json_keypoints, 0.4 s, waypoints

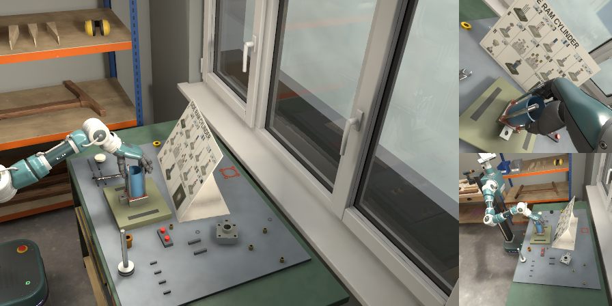R 555 -418 950, 3 -5 -100, 100 5 3, 53, tips 11 15 126, 22 83 126, 3 83 128, -13 98 122, -27 95 107. Base. Camera 236 -1711 1920, 39 73 -56, 90 -44 6
{"arm": {"points": [550.7, -412.4, 1069.8, 518.6, -419.8, 948.8, 591.1, -416.0, 951.1], "thumb": [11.2, 15.5, 126.1], "index": [22.3, 82.9, 126.4], "middle": [2.8, 83.3, 128.1], "ring": [-12.6, 98.2, 121.7], "little": [-27.0, 95.3, 106.8]}, "base": [0.0, 0.0, 0.000]}

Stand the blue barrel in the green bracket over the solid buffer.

{"arm": {"points": [551.0, -412.4, 1119.0, 507.4, -421.0, 997.5, 603.4, -415.7, 1000.9], "thumb": [13.9, 2.3, 124.4], "index": [21.3, 96.7, 125.3], "middle": [3.9, 92.8, 125.8], "ring": [-12.6, 106.7, 121.7], "little": [-28.1, 104.3, 102.1]}, "base": [0.1, -0.1, 0.000]}
